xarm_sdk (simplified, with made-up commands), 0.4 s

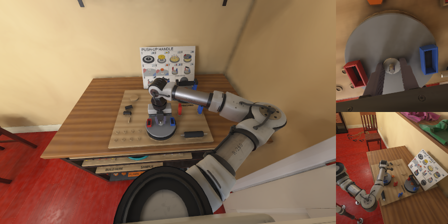R 619 7 71, -2 0 -100, 0 -100 0, 29. Base. Head -4 49. Camera 248 -6 570, 66 -5 -75, -7 -100 0
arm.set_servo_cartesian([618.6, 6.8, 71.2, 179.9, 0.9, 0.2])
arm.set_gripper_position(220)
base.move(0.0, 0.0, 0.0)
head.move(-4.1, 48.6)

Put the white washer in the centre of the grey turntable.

arm.set_servo_cartesian([618.6, 6.9, 70.2, 179.8, 1.0, 0.2])
arm.set_gripper_position(321)
base.move(0.2, 0.0, 0.0)
